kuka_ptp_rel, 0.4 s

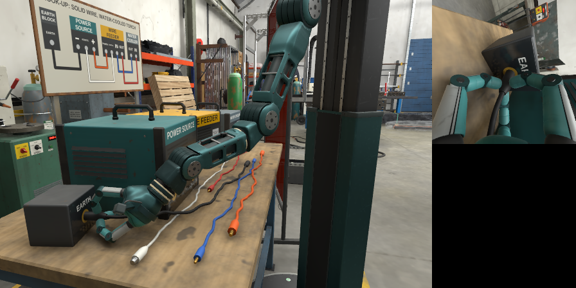R joints -20 21 58 -9 -31 83, 665 95 40, 84 -43 -34, -15 -78 61, 16, tips 0 -13 136, 17 10 135, -14 8 136. Torso joints 714. Base. Camera 598 742 344, -32 -92 -22, -94 33 -1

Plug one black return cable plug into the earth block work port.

PTP_REL {A1 -0.38, A2 -1.39, A3 2.16, A4 -0.40, A5 -0.75, A6 0.55}
GRIP(1.1)
